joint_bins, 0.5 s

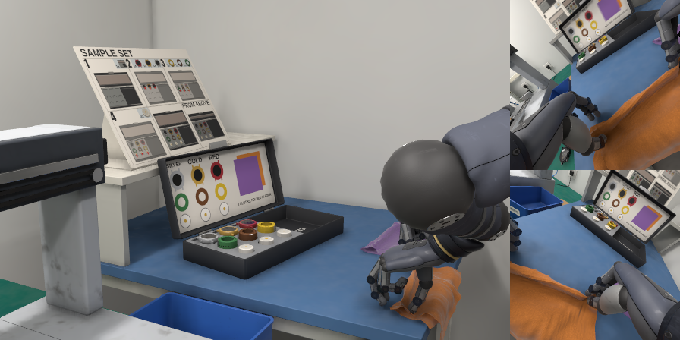R joints 39 26 -62 100 22 -64 51, 531 -21 27, 0 14 -99, 96 27 3, 0, tips 14 38 125, 25 47 125, 4 47 126, -10 43 56, -22 42 51. L joints 61 45 -105 120 8 -81 111, 463 165 19, 14 -2 -99, -96 -25 -13, 34, tips 15 -21 124, 24 -70 125, 6 -70 125, -10 -40 66, -22 -39 59. Torso joints 767. Base. Camera 27 961 432, 69 -70 -20, -71 -70 0

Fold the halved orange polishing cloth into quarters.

128 128 128 128 128 128 128 0 128 128 128 128 128 128 128 128 128 128 128 128 128 128 128 130 128 130 122 131 135 124 88 128 127 129 128 128 128 128 128 128 128 128 128 128 128 128 128 128 128 128
